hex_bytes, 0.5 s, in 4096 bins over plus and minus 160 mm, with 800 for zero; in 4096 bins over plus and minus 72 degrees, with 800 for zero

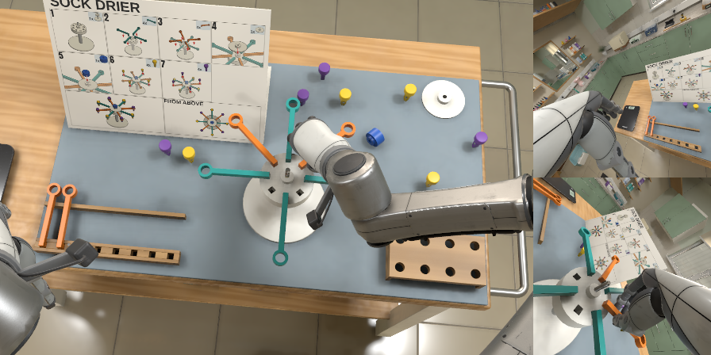R 92 988 416, 18 95 27, -64 -9 76, 5, tips 17 39 134, 25 60 135, 6 60 135, -11 57 130. L -282 682 157, 0 100 0, 64 0 -77, 104, tips 9 10 133, 25 -112 135, 6 -113 135, -11 -113 131. Base. Camera 1165, 0 94 35, 100 -1 0

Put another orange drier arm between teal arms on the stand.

800800800800800800E9682F72883E81488B82B80885C82480081E7F8800800800800800800000800800800800800800800800800800800800800800800
